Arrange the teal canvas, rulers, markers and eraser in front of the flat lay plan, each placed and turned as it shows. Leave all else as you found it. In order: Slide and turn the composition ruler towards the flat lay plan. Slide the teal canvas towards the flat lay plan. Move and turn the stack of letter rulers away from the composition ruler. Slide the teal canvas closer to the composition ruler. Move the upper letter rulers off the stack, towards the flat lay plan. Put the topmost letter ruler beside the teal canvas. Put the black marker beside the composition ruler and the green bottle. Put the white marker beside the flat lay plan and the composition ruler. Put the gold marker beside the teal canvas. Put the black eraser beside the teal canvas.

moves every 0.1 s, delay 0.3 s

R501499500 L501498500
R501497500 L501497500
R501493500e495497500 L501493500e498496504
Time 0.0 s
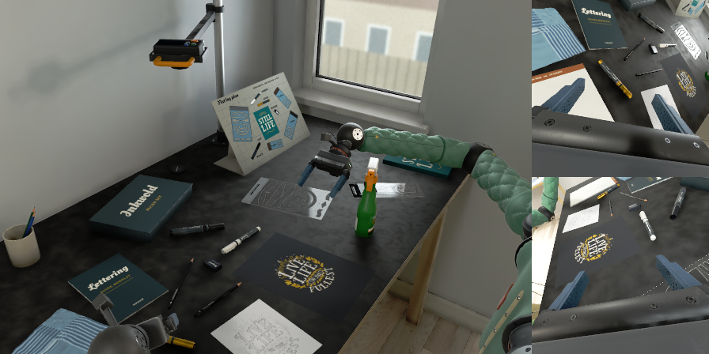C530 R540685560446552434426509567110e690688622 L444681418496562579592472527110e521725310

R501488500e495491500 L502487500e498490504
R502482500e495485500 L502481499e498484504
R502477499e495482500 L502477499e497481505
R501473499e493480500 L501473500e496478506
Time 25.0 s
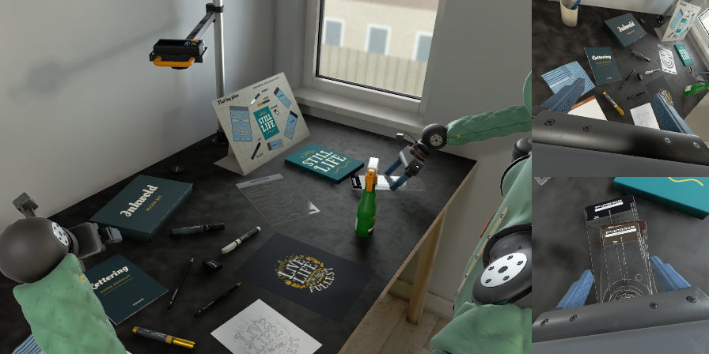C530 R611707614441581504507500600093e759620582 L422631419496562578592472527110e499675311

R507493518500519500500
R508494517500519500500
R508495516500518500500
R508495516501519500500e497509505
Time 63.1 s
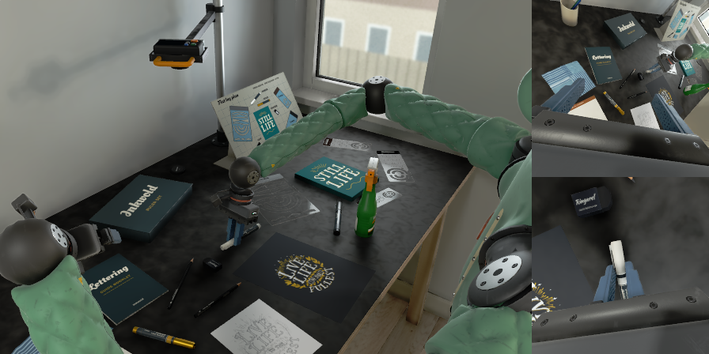C530 R480711530485597481424500565017e593623604 L422631419496562579592472527110e500675310

R519486551500496500500e527498512
R519488551500496500500
R519490553500496500500
R520493553500496500500
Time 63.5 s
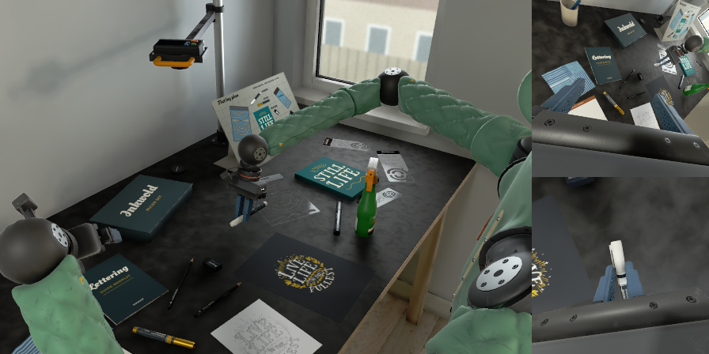C530 R486702548485597481421500561017e607619611 L422631419496562579592472527110e499675310

R520494553500496500500
R520495554501496500500e520503506
R520497553501496500500e519501505
R520497552500496500500e516503504
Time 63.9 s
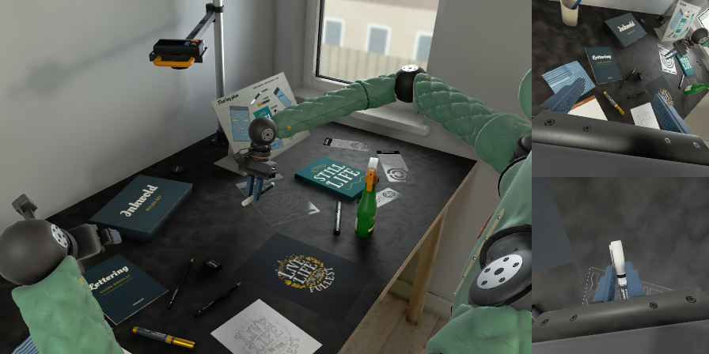C530 R494698570486597479417500556017e621619617 L422631418496562579592472527110e500675310

R520499553500496500500e515505504
R519500552500496500500 Le496502507
R520502553501496500500e511507502
R521505553501496500500e508506501
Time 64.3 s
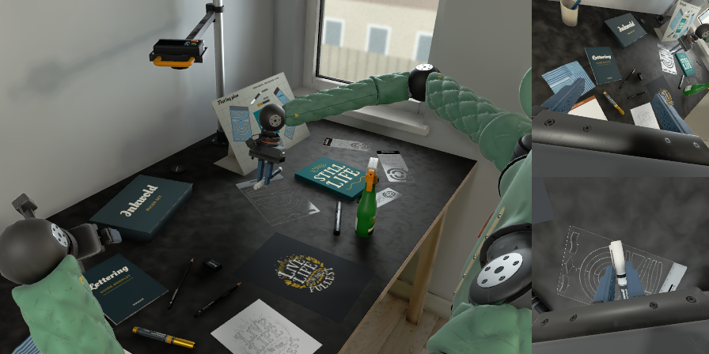C530 R502697593488597479414500551017e633619620 L422631419496562579592472527110e500675310

R519501553500496500500e505502501 Le496500507
R520506552500496500500e501509501
R519506552500496500500e499507500
R520512551501497500500e496509500
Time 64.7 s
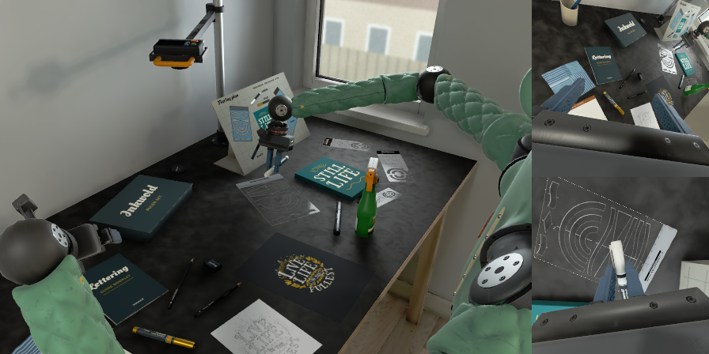C530 R509698615489597479411500546017e641621622 L422631419496562579592472527110e499675310

R519513550501497500500e494510499
R519516549501496500500e490510499
R516519541500497500500
R512520532500498500500
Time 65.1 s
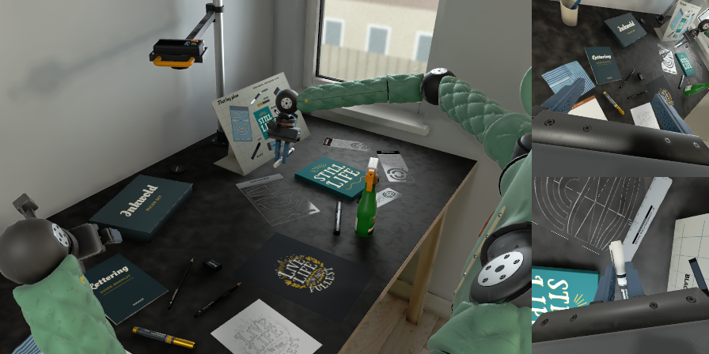C530 R517701637490597478409500541017e645623622 L423631419496562578592472527110e500675310

R507518517
R503513505501499500500
R501508500
R501504499
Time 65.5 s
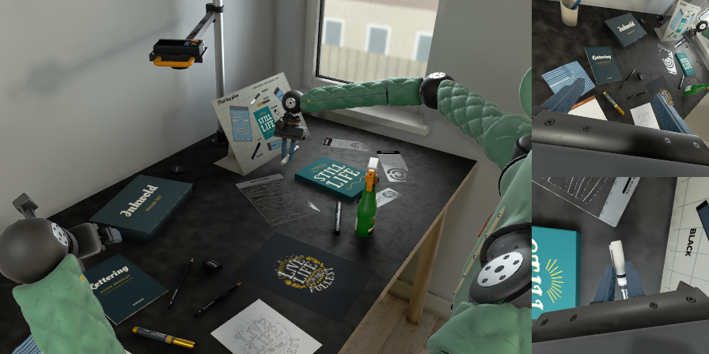C530 R524710655491597477407500536017e644627622 L422631419496562578592472527110e500675310

R501501499
hold
hold
hold
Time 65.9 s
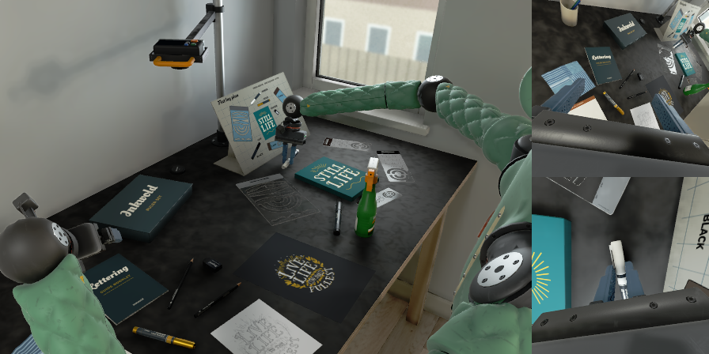C530 R524714657491597477407500536017e644629622 L422631419496562578592472527110e500675310

hold
R500498498
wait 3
R501498499500500500512
hold
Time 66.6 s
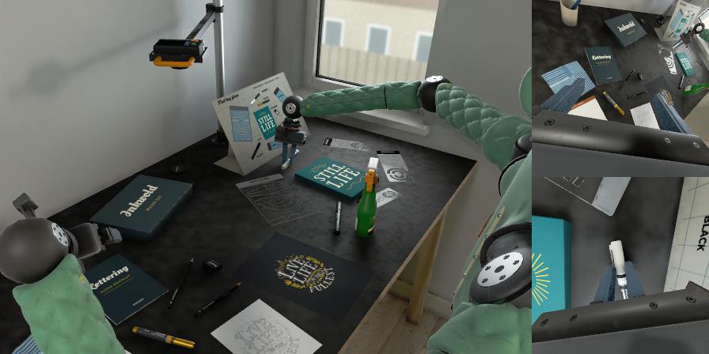C530 R524715656492597477407500536017e644629622 L422631419496562578592472527110e500675310

hold
hold
hold
hold
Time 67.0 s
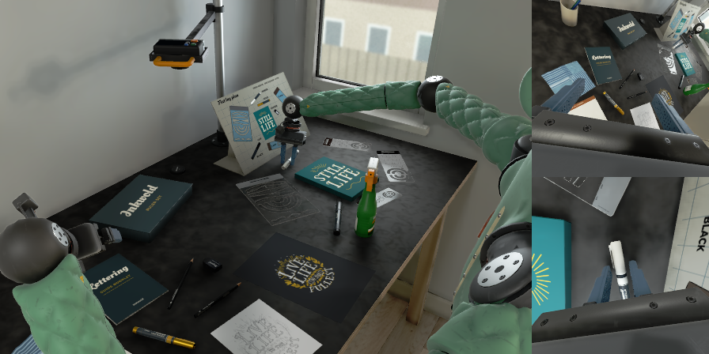C530 R524714656492597477407500536029e644629622 L422631419496562578592472527110e500675310

hold
R499487494500501500500
R496477485499503501500
R490474469499506501500
R486481455499509501500
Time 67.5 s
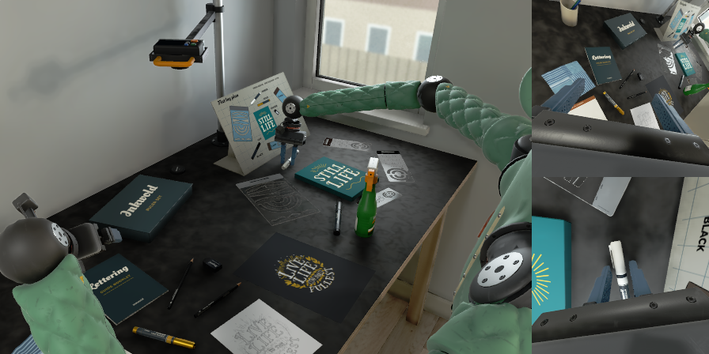C530 R524714656492597477407500536029e643629622 L422631419496562578592472527110e500675310

R482484447499511501500e492493500
R483489448499511500500
R481490446498511500500
R482491447498510501500
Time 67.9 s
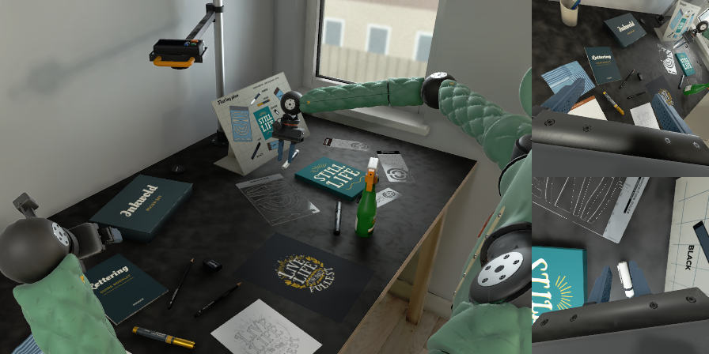C530 R520706644489597477410500543029e646626622 L423631419496562578592472527110e500675310

R482492446498510502500e485498498
R483492446498511502505e483497498
R483493447498511501500e479497497 Le497499505
R482494446499511501500e475497496
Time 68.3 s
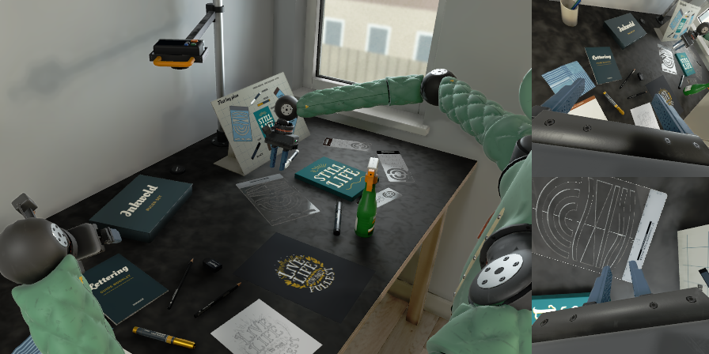C530 R512702622485596478418500557029e645624622 L422631419496562579592472527110e499675310

R482496447499510501500e475500496
R482495448498510502500e473499495 Le496502507
R483496447498511502500
R483496447499511501500
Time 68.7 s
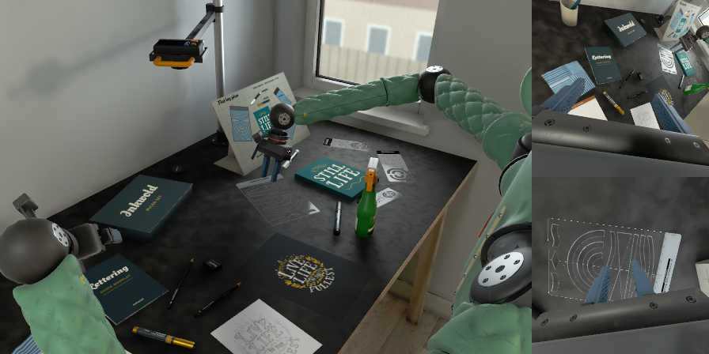C530 R504700599479596479428500570034e640621621 L422631419496562578592472527110e500675310

R482494448499510501500
R482497447499510502500e463498490
R483498448499511502500e463497489
R483497446499511502500e460496487
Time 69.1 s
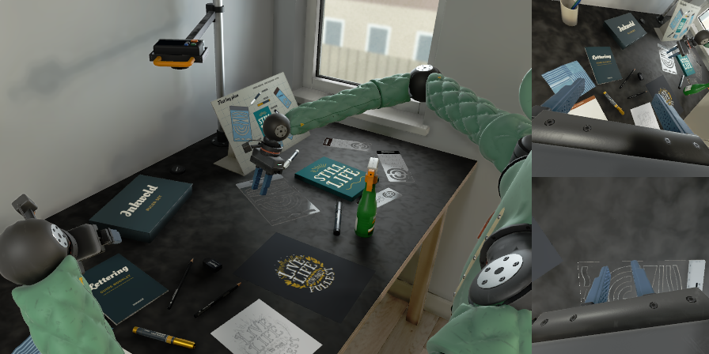C530 R496699577475595481440500580034e631619619 L422631419496562579592472527110e500675310

R483498448499511502500e459497485
R483498447499511502500
R483498448499511501500
R483497448499510501500
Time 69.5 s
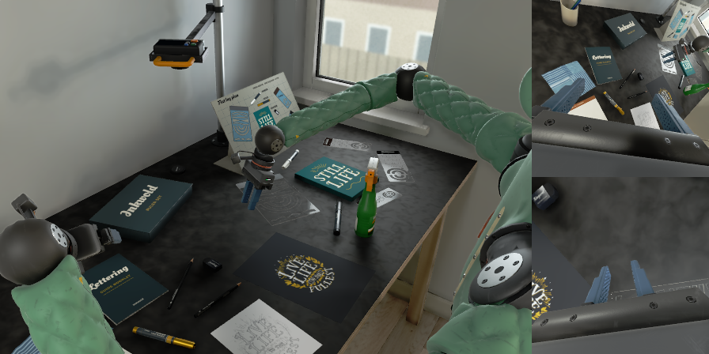C530 R488698555470594484453500588034e617617615 L422631419496562579592472527110e500674310

R483499448499510502500e455501477
R483499448499511502500e452501473
R483499448500511502500e454501472
R483499447500510502500
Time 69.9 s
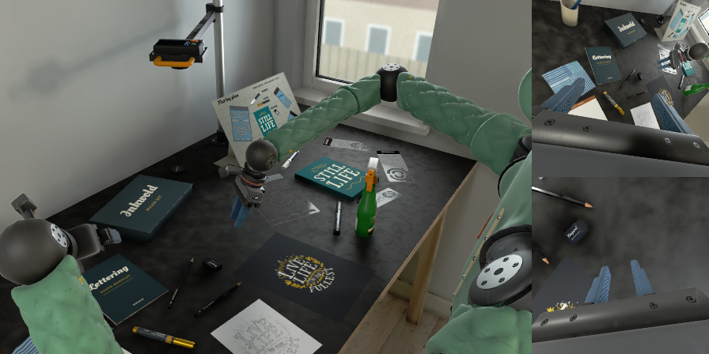C530 R480698532466593488467500595034e601616608 L422631419496562579592472527110e499675310

R483501449500510502500
R482498448499511502500
R483500448500511502500e454507461
R484500448500510502500e455504458
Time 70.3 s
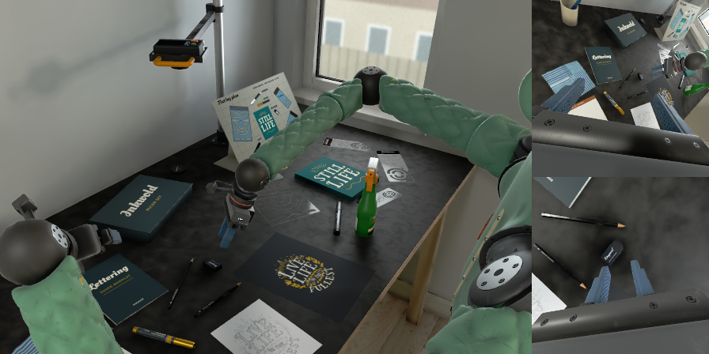C530 R473698510462592494482500598034e583615597 L422632419496562578592472527110e499675310

R483500447500510502500e456504455
R483501448500511502500
R483501449500511502500
R483501448500511502500
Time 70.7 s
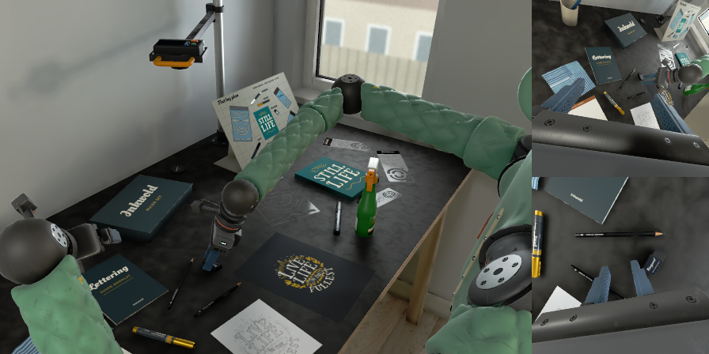C530 R465698487459591499498500600034e565616582 L422631419496562579592472527110e500674310

R483502449500510502500e465510448
R484502449500510502500e467508445
R485503453500509502500
R487505459500508502500
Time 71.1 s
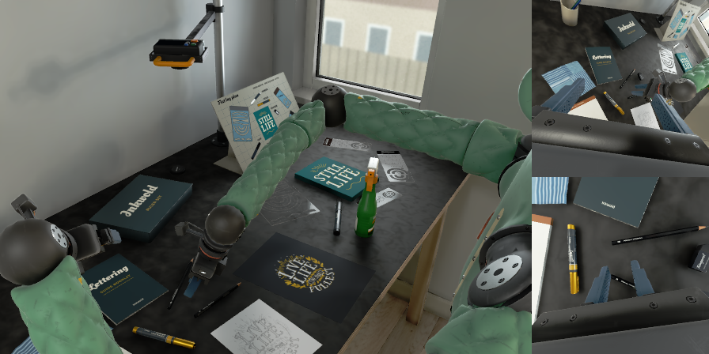C530 R457700465458591506514500599034e549619563 L422631419496562579592472527110e499674310

R491504472501506502500
R495505481500504501500
R498502491500502501500
hold
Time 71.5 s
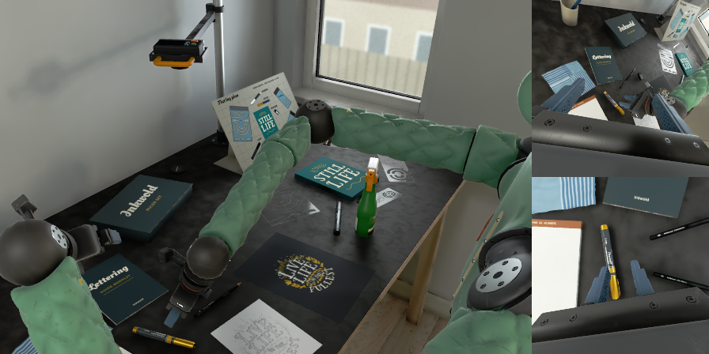C530 R450702445457590512527500596034e538621543 L422631418496562579592472527110e499675311

hold
hold
hold
hold
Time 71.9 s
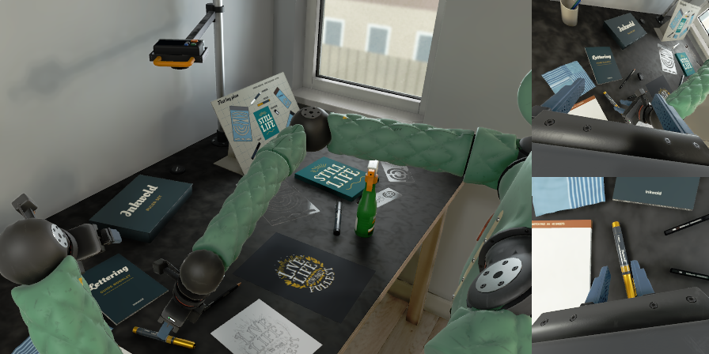C530 R448704440457589514531500595034e536623537 L422631419496562579592472527110e499675311

hold
R502499501
hold
R502498501
hold
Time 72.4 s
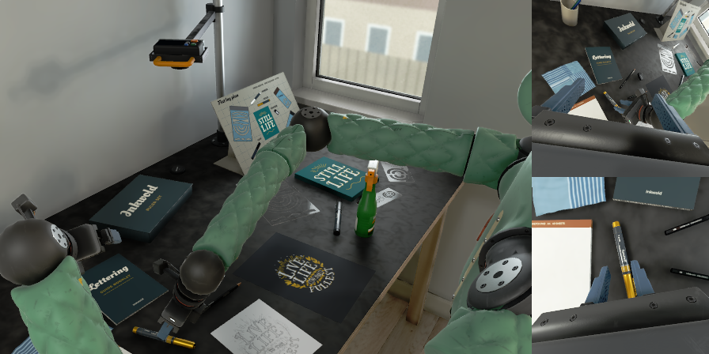C530 R448704440457589514531500595034e536623537 L422631418496562579592472527110e499675311

hold
R495507505500499500500
R489515508500498500500
R490519508
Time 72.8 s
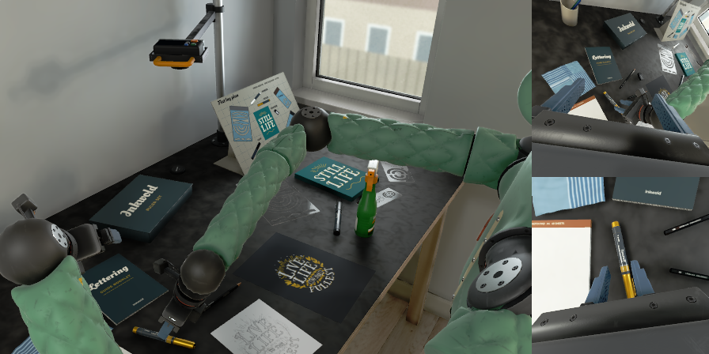C530 R448704440457589514531500595034e536623538 L422631419496562579592472527110e499675311

R494516505
R498511503
R500506501
R502502500
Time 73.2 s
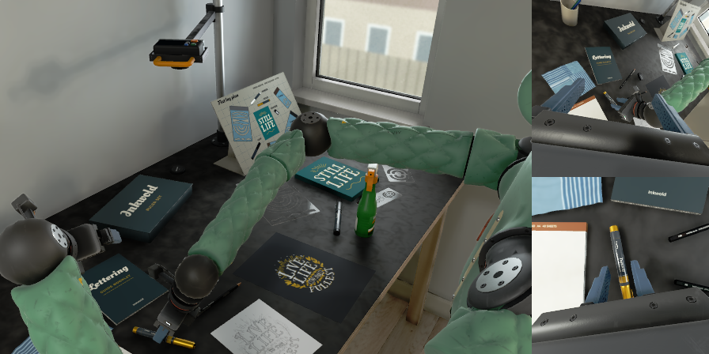C530 R444710443457589513529500596034e536627538 L422631419496562579592472527110e499675311

R502501500
R501500501
hold
hold
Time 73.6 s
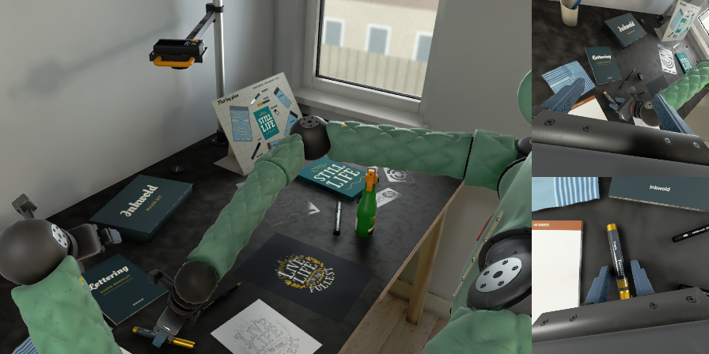C530 R444714443457589514529500596034e536629537 L422631419496562579592472527110e499675311

hold
R502498500500499500475
hold
hold
hold
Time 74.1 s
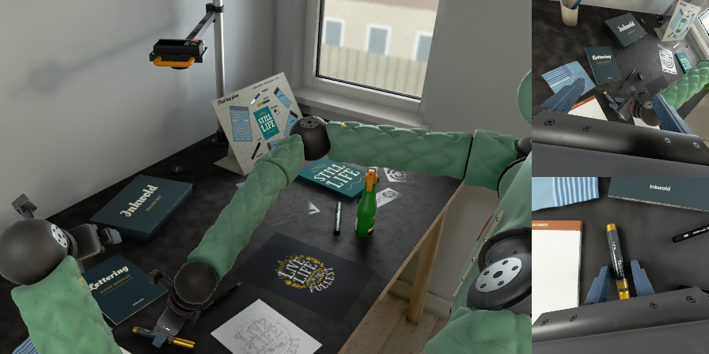C530 R443714443457589513529500596034e536629537 L422631419496562579592472527110e499675311

hold
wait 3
R502489502500501500492
R505480507500502500500
R512476523500506500500e507488516
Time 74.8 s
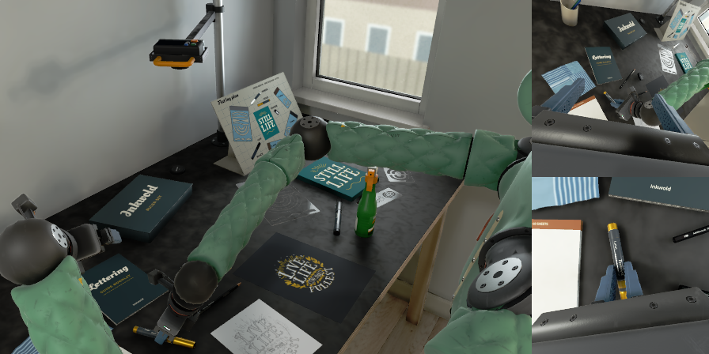C530 R444714443457589513528500596015e536629537 L422631419496562579592472527110e499675311

R520479540500510500500e511489526
R524483548500512500500e516491533
R525487552500513500500e517496533
R525487552500514500500e519494533 Le497503506
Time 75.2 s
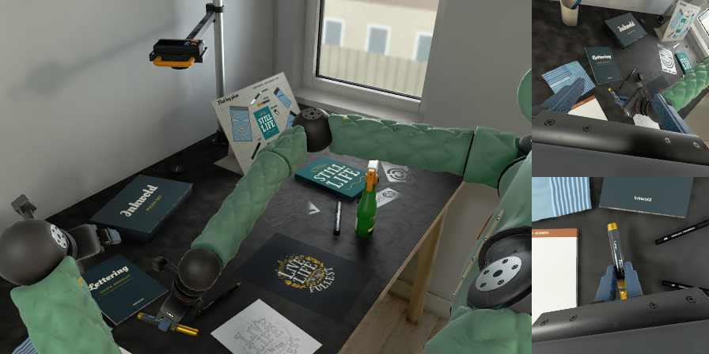C530 R446707449457589516534500594015e537625541 L422631418496562579592472527110e499674311

R526490552500514500500e519495531
R526492551500513499500
R525490552500513499500
R526493552500513500500
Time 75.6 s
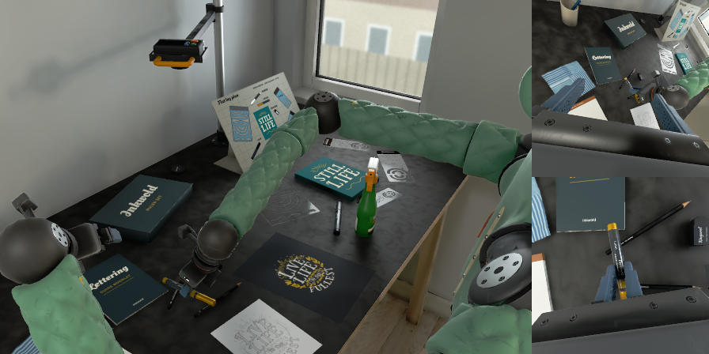C530 R457702471460589523551501586015e546620558 L422631419496562579592472527110e500674310

R526493553501514500500e524498529
R525494551501514500500e524498527
R525495550500513499500e525498526
R525495551500513499500e526499525
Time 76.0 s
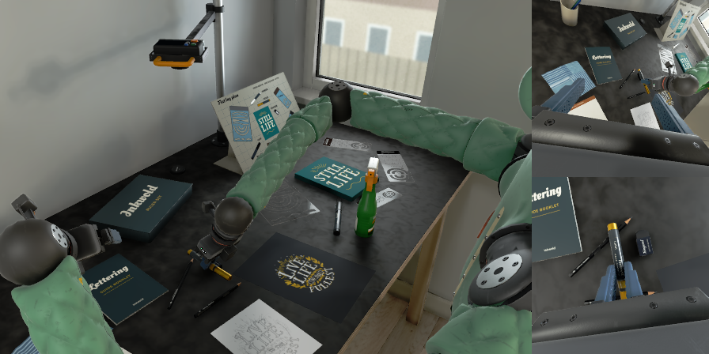C530 R467699493466589530567501574015e557618574 L422631419496562579592472527110e500674310

R525495551500513500500e528501526
R525495551500513500500e529502525
R526496551500513500500e529500523
R526499551500514500500e529504522
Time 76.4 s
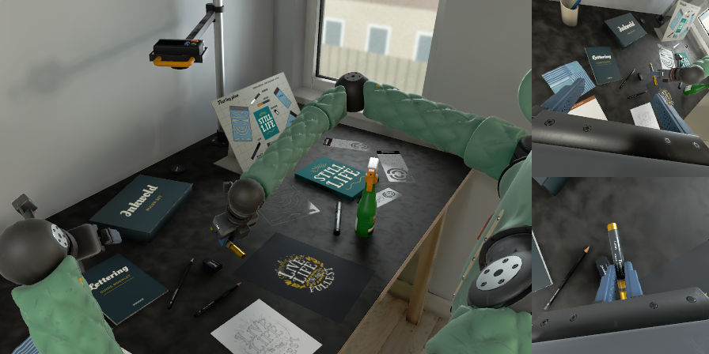C530 R477697515473589536580500560015e570615587 L422631419496562579592472527110e499675311

R525496552500514500500e530502521
R526498550500513500500e528502518
R526499551501513500500
R525498552501513500500
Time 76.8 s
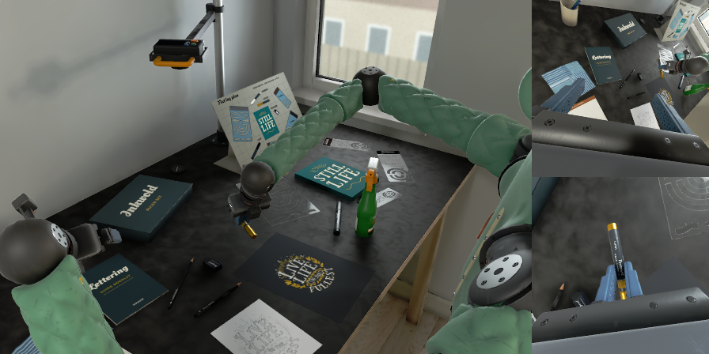C530 R487696537480589541590501543015e585615599 L422631419496562579592472527110e499675310

R526500553500513499500
R526499552500513500500e530503514
R526499552500514500500e530502513
R525499551500513500500e528502511
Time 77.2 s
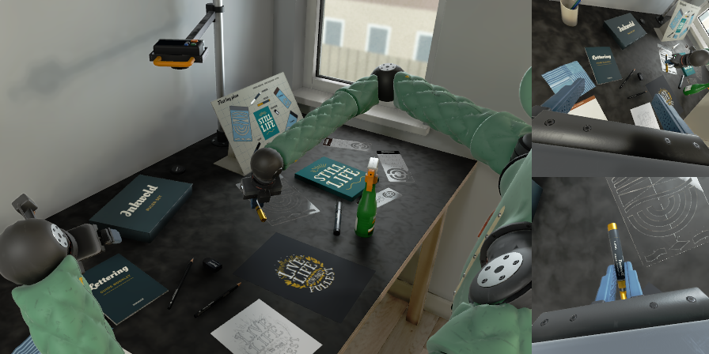C530 R498696558488589544597500525015e600615608 L422631419496562579592472527110e500674310

R525499551500513500500e527503510
R526500552500513500500e526506509
R525501551500513500500e525506508
R526502552501513500500e524505507
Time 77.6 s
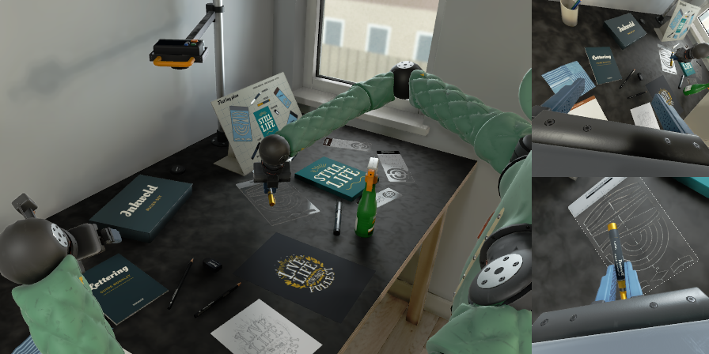C530 R508696580497589545600500506015e615615615 L422631419496562579592472527110e500675310

R525503550501513500500e520504505
R525502551500513500500
R525503551500513500500
R525503551500513500500
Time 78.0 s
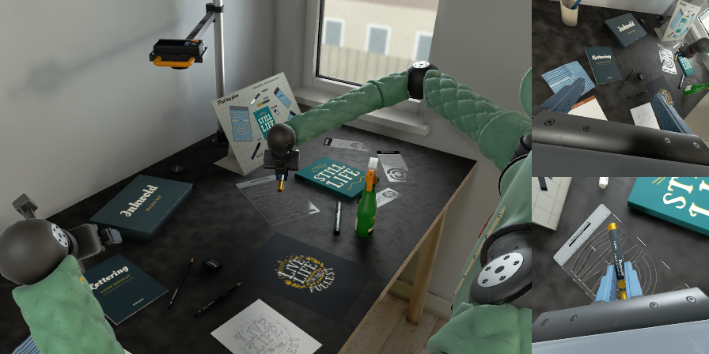C530 R518698602506589545599500487015e629617619 L422631419496562579592472527110e500675310

R525505550500513500500e513504502
R526505550500513500500 Le497501506
R525505549501512500500e511507502
R524506548501512500500e508509501
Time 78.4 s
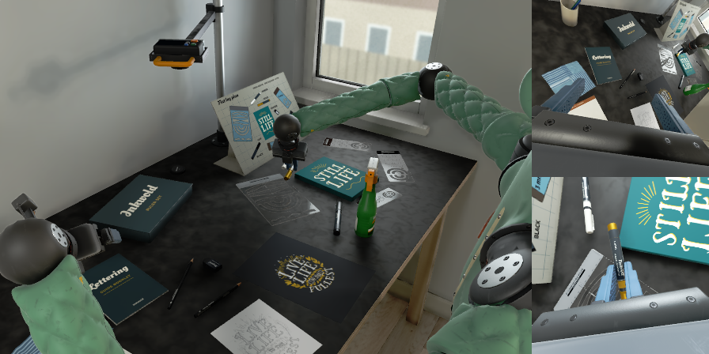C530 R528700623515589543595500468015e640619621 L422631419496562579592472527110e500675310

R525511549500513500500e505510501 Le496503506
R523509550500513500500e503507500
R523509548500512500500
R522514541501510500500
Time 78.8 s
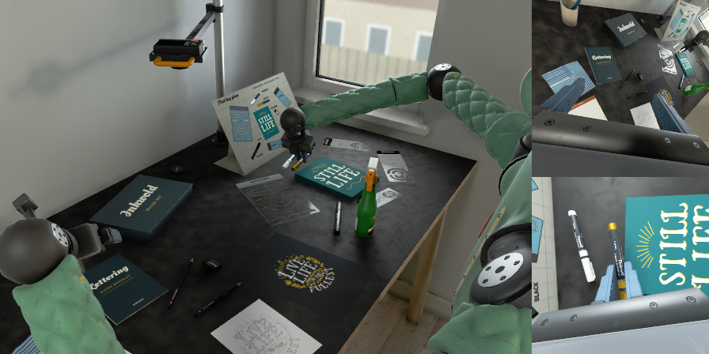C530 R538703644522589539587500451015e648620622 L423632419496562579592472527110e500675310

R517514532501508500500
R510514518501505500500
R504512506
R501508501
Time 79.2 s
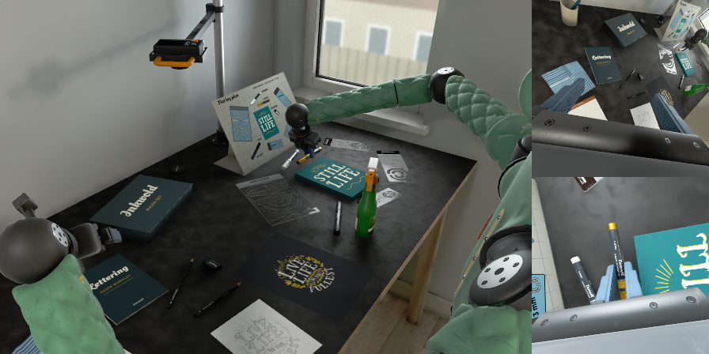C530 R547708663529589535578499437015e652623623 L422631419496562578592472527110e499675310

R501504499
R501501499
hold
hold
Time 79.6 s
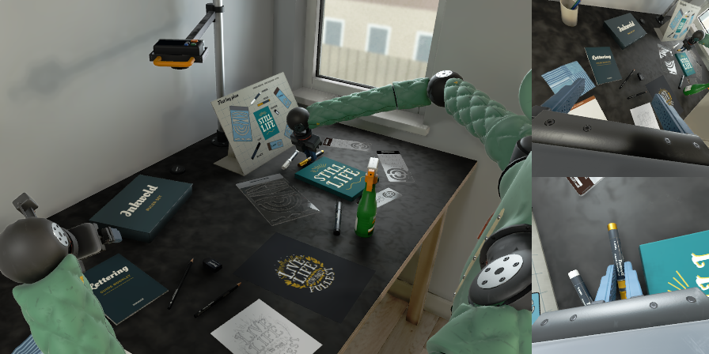C530 R548714667530589535576500435015e651625623 L422631419496562578592472527110e499675310

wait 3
R500498499
hold
hold
R501499499
hold
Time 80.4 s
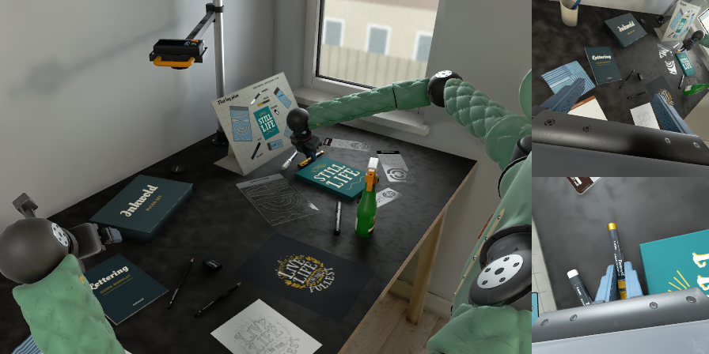C530 R548714666530589535576500435015e651625623 L422631419496562578592472527110e499675310

R501499499500500500512
hold
hold
R501498500
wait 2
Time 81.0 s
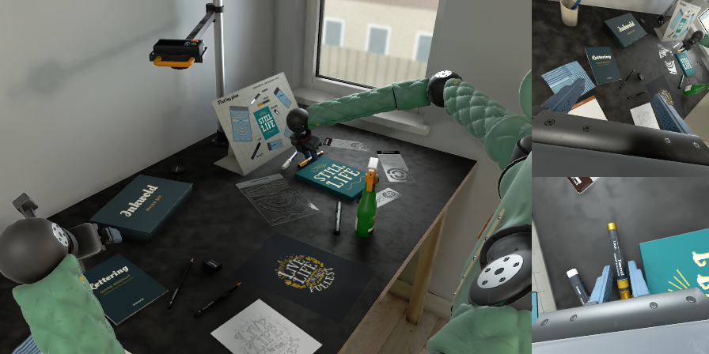C530 R548714666530589535576500435027e651625623 L422631419496562578592472527110e499675310

hold
R499487494500499500500
R496476487501497500500
R488474473502493500500e491489499
R482479460502489499500
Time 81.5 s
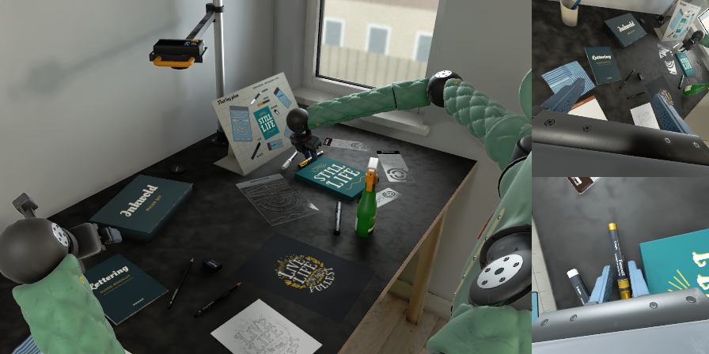C530 R548714666530589535576500435027e651625623 L422631419496562578592472527110e499675310

R478484452502487498500
R478488452502486498500
R477490451502486499500e476495497
R478491452502486499519 Le497501506
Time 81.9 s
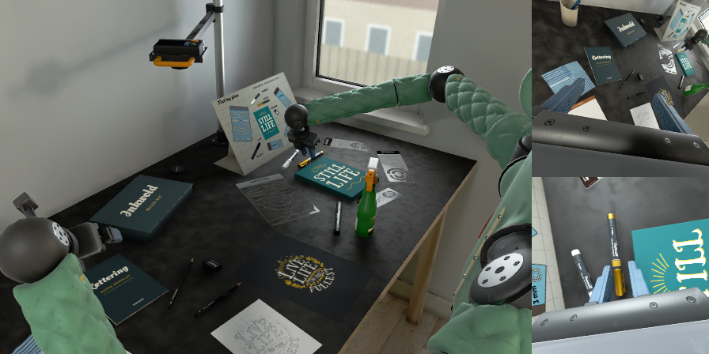C530 R543705656527588539582501443027e651621623 L423631419496562578592472527110e500675310

R478491451502486499500e472496496
R478492451502487499500
R479496451502486499500
R477494450502486499500
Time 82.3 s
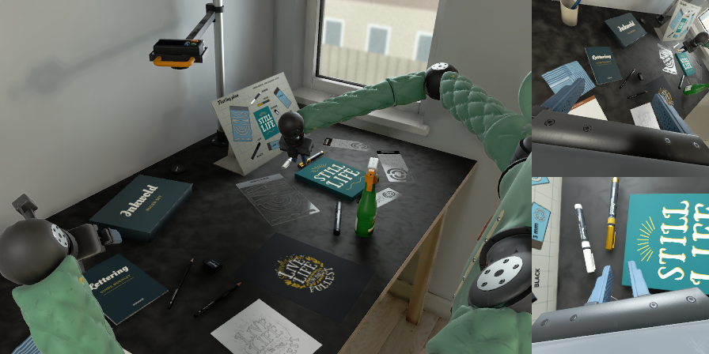C530 R533701635520586547592500461027e645618622 L422632419496562578592472527110e499676310

R478496451502486500500e466497493
R477496451502486500500e465495492
R478496451503486500500e464498491
R478498450503486500500e462500489
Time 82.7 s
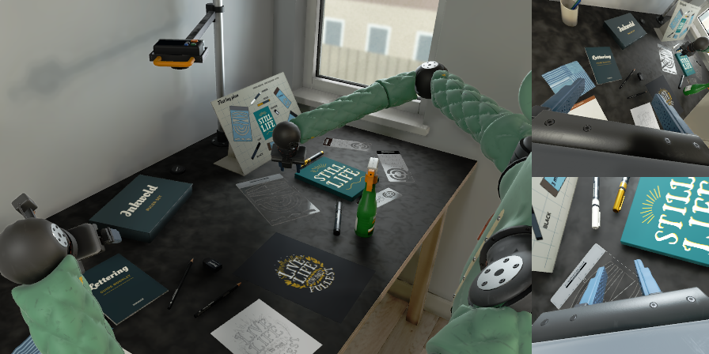C530 R524699614511584553598500481046e635617620 L422631419496562579592472527110e499675310

R477497449502485500500e460499487
R477498450502485500500e462499487
R477498449502485501500e460500485
R477499449503485501500e460502484
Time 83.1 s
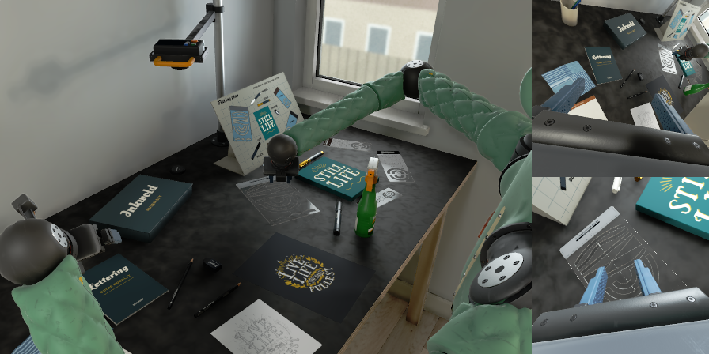C530 R514698593499582558600500501046e622615617 L422631419496562579592472527110e500675310

R477499450503486501500e459503482
R477499450502486501500e459502480
R477499450502485501500e460501479
R478500450502485501500e461502478
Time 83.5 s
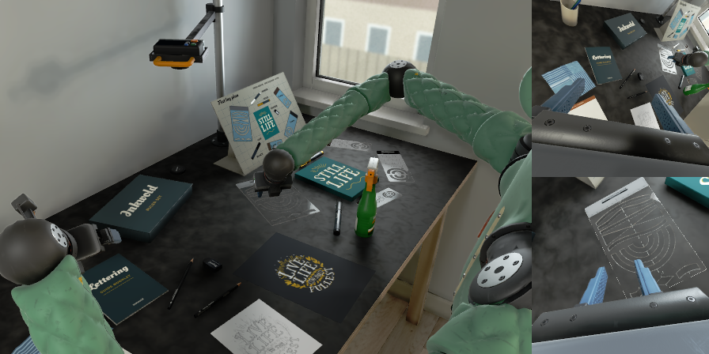C530 R503697572486579559597500523046e608614611 L422631419496562579592472527110e500674310

R478500450502486502500e462502477
R477501449502485502500e461504474
R477501450502485502500e462504473
R477502449502485502500e464505474
